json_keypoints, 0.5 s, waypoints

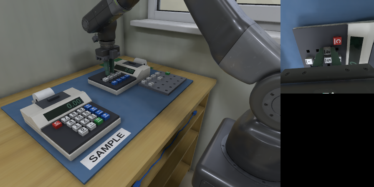R 693 -86 60, 0 0 -100, 5 -100 0, 19. Base. Camera 113 409 377, 54 -68 -50, -78 -62 1
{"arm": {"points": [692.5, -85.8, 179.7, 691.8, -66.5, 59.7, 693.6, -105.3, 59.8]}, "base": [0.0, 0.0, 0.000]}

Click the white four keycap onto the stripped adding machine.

{"arm": {"points": [694.1, -85.5, 182.4, 693.2, -75.5, 62.5, 694.1, -95.5, 62.4]}, "base": [-0.2, 0.0, 0.000]}
